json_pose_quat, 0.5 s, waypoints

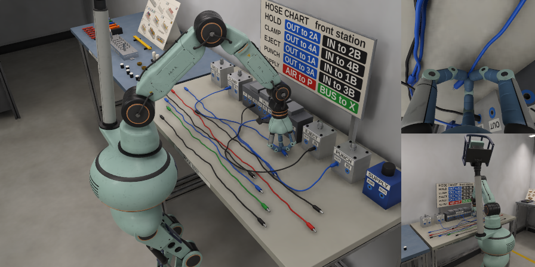R 451 -235 13, 0 -14 -99, 100 -3 1, 3, tips 0 -10 134, 9 6 133, -5 5 133. Base. Camera -403 -1275 1004, 36 75 -56, 88 -48 -7
{"arm": {"position": [0.451, -0.235, 0.013], "rotation": [0.051, 0.716, 0.694, -0.049], "gripper": 0.003, "thumb": [0.000, -0.010, 0.134], "index": [0.009, 0.006, 0.133], "middle": [-0.005, 0.005, 0.133]}, "base": [0.000, 0.000, 0.000]}

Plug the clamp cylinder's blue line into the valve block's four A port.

{"arm": {"position": [0.454, -0.234, 0.043], "rotation": [0.054, 0.717, 0.694, -0.044], "gripper": 0.000, "thumb": [0.000, -0.005, 0.131], "index": [0.005, 0.003, 0.131], "middle": [-0.003, 0.002, 0.131]}}
